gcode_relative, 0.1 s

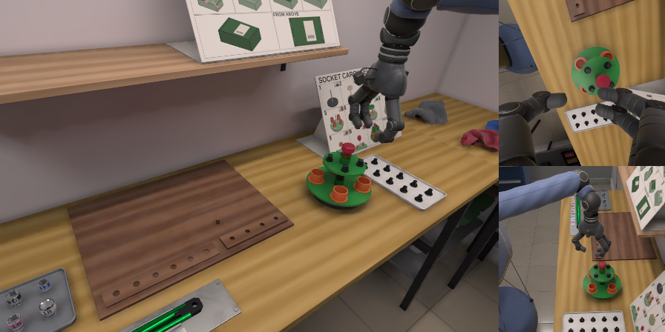R 705 -284 235, -1 0 -100, 97 -25 -1, 46, tips 0 -35 159, 15 34 160, -15 33 160. Base. Camera 262 327 574, 71 -43 -55, -48 -87 6

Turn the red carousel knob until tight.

G91 G1 X-10.0 Y0.5 Z9.0 A-0.2 B-0.1 C1.7 S45.8
